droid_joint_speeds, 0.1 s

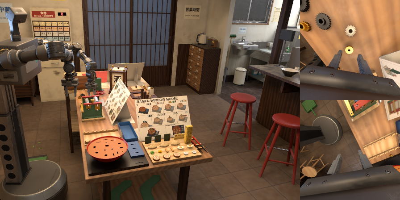R joints 107 17 -110 121 -69 7 102, 430 -120 282, -1 1 -100, 100 0 -1, 49. L joints 80 49 -117 90 -56 -6 20, 481 408 73, -1 0 -100, 93 -36 -1, 47. Torso joints 865. Base. Camera 885 -1792 941, 7 92 -38, 100 -5 4

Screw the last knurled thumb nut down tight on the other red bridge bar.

[0.00, 0.00, 0.00, 0.00, 0.00, 0.00, 0.00, 0.55, -0.11, -0.02, 0.03, -0.10, 0.06, 0.00, 0.12, 0.57, 0.000, 0.000, 0.000, 0.00]
